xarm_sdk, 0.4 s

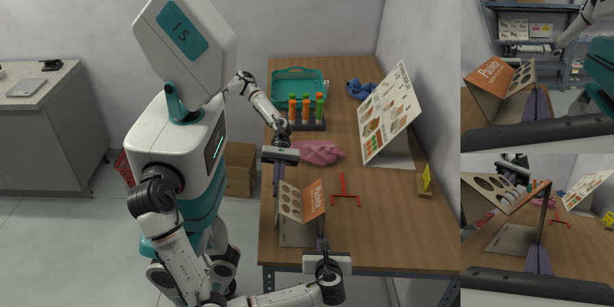R 463 -31 34, -10 90 -42, 99 12 3, 2. L 310 67 115, 5 -93 -37, -98 -11 15, 2. Base. Camera 418 -765 966, -23 75 -63, 97 23 -8
right.set_servo_cartesian([462.6, -30.6, 34.0, 176.4, -65.1, 100.1])
right.set_gripper_position(12)
left.set_servo_cartesian([310.1, 66.6, 115.4, 158.2, -66.7, -63.2])
left.set_gripper_position(12)
base.move(0.0, 0.0, 0.0)

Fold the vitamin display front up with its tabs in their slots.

right.set_servo_cartesian([460.8, -30.3, 32.5, 174.8, -65.0, 102.1])
right.set_gripper_position(0)
left.set_servo_cartesian([332.2, 69.2, 64.4, 181.5, -67.7, -84.2])
left.set_gripper_position(0)
base.move(0.2, -0.2, 0.0)
